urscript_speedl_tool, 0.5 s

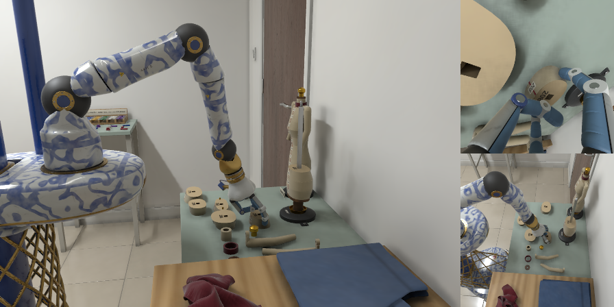R 66 514 1107, 35 93 8, 90 -36 23, 69, tips 0 28 101, 45 22 148, -44 22 148. Base. Camera 533, 0 26 97, 100 2 0

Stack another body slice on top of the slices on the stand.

speedl(in_tool([-0.001, 0.043, -0.101, 0.00, 0.00, 0.00]), a=5)
rq_move(158)
set_thumb([0.000, 0.000, 0.000])
set_index([0.000, 0.000, 0.000])
set_middle([0.000, 0.000, 0.000])
set_base([0.000, 0.000, 0.000])
